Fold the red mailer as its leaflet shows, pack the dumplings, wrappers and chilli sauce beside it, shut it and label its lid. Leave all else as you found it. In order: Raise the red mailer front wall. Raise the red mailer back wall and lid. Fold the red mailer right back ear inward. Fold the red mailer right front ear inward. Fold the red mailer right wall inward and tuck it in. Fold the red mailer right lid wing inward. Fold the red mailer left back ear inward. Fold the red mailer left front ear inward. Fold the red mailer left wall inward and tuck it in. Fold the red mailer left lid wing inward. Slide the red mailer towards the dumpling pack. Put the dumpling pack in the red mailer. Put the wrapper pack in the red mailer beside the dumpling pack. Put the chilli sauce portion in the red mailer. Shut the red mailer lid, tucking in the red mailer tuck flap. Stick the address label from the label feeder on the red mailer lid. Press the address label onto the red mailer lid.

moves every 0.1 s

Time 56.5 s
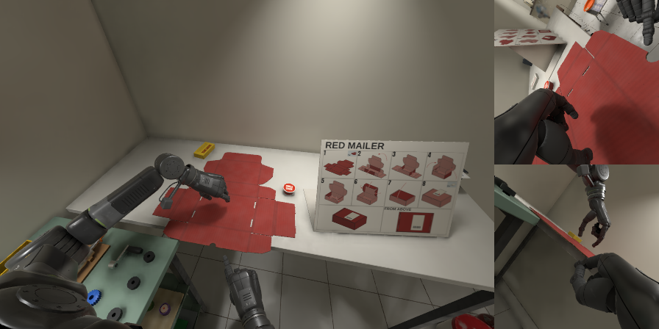C541 R485657301480579558474439575000t532578595i528606624m505540564r490537559l478538555e562637204 L468633357507594533402501518033t515486625i515421626m506456574r490460566l479461560e392600292 E522538

L501509501t501490499i501509499m500500498r500499498l500500498
L502515501t500497500i500503500m500500499r500499500l501500500
L502520501t500501500i500498500m500500501r500500501l500500501
L501522500m500500501l500500501
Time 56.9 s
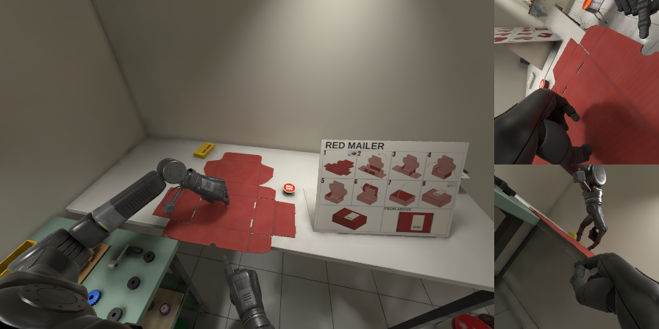C541 R485657301480579558474439575000t532578595i528606624m505540564r490537559l478538555e562637204 L468638357507594534402500518026t515481624i515425625m506456574r490460566l479461559e393601291 E522538

R501499502 L501519500
R502498514 L500519500t501502500i500498500
R504495527 L500519501498501501500
R505484528500498500500 Li501497501
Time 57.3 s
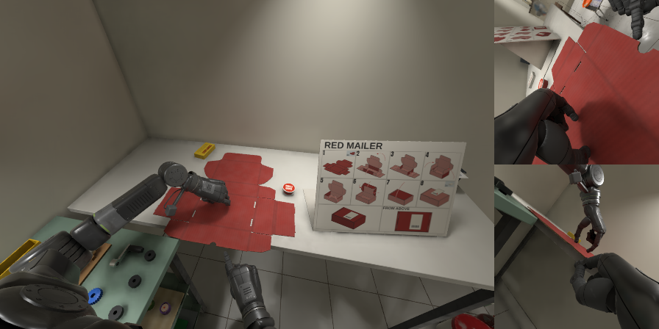C540 R485656306479579558474438574000t532578595i528606624m505540564r490537559l478538555e562637211 L469639359507593536402500518027t513483623i514425625m506456574r490460566l478461560e393602293 E522538

R505472518500496500500e518496529 Lt503502501
R508465513499492498500i501504498 Li501496501
R513464516497489496500i500506497 Lt504502502i502495502
R517468522495486494500i500507496
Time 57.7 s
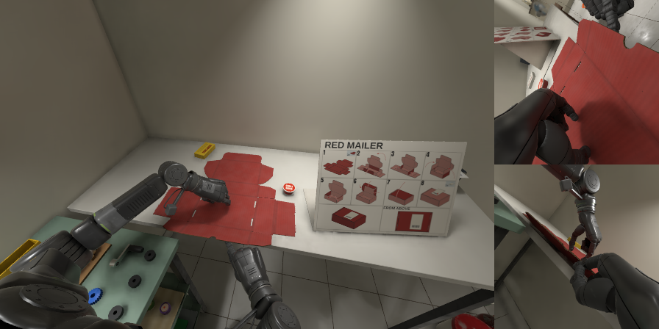C540 R488645312477580555465440573000t532578595i530603625m505540564r490537559l478538555e572633224 L469639359507593536402501518027t513483624i514425625m506456574r490460566l478461560e393602293 E522538

R519473524494484492500i499508495
R520477527493484491500i498509495 Lt504503501i502494501
R520480528492484490500i498509494 Lt504504501
R518484529489487490500i497508495 L499519500
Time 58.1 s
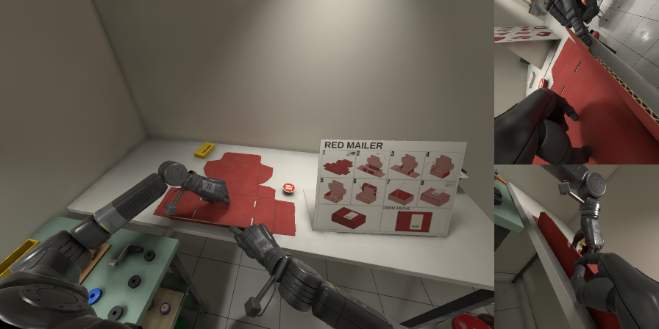C540 R494637320476588542444452567000t532578595i530606622m505540564r490537559l478538555e588617247 L469639359507593536402500518027t514482624i514425626m506457574r490460566l478461560e393602293 E522538

R517486530487490489500i496506495r500501500 Lt504504501i502493500
R516491531486493488500i496506496e510442549 Li503493500
R516495532485494488500i495506498 Lt505505501
R513504528487497489500
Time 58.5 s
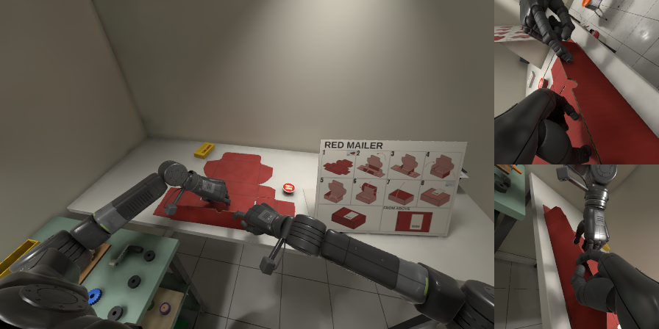C540 R500634329486596524429474566000t532578595i531612617m505540564r490538559l478538555e593595266 L468639359506593536402500518027t514482624i515423625m506456574r490460566l478461560e392602292 E522538

R510511523489499492500i495503500 Lt505506501
R506517515 Li502493501
R504519508497501498500i496500501 Lt505507501
R504518504i495500501
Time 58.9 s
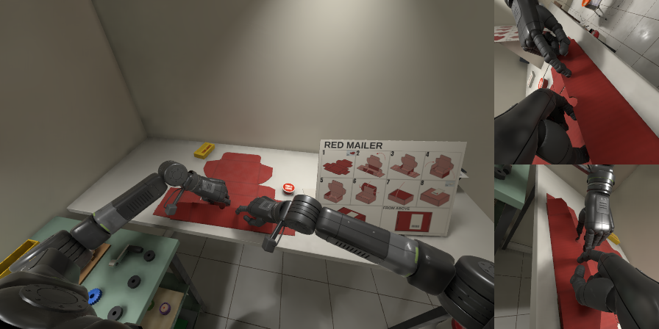C540 R502636335491598516426482565000t532578595i530616617m505540564r490538559l478538555e591590271 L468639359506593537402500518027t515482624i515424625m506456574r490460566l478461560e392602293 E522538

R503516504i496498502
hold
Ri495493505 Lt505507501i502492502
Ri494492505
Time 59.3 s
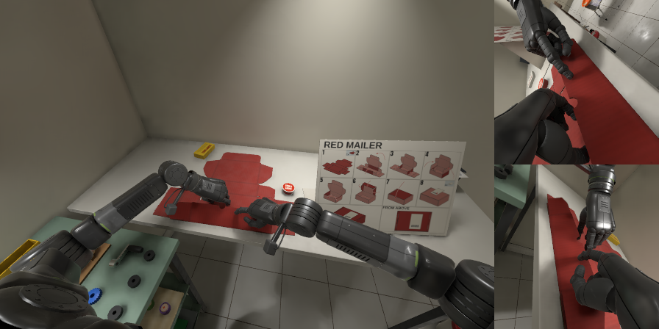C540 R502638335489598517426481565000t532578595i531620616m505540564r490538559l478538555e591591271 L468639359506593537402500518028t514483624i515424625m506456574r490460566l478461560e392602293 E522538

Ri494491505 Li502491502
Li502490501
Ri493489505
Ri493488506 Lt506507500i502489500
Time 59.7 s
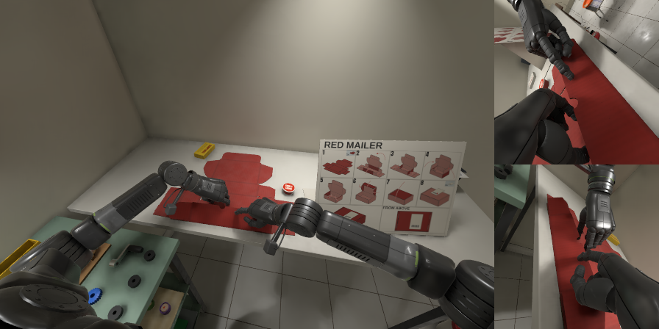C540 R502638335489598517426480565000t532578595i531620617m505540564r490538559l478538555e591591271 L469638359507593536402501518028t514483625i515425626m506456574r490460566l478461560e392602293 E522538

Ri493487506
Ri493486506
Ri493483507 Lt506508501i502489500
Ri493482507
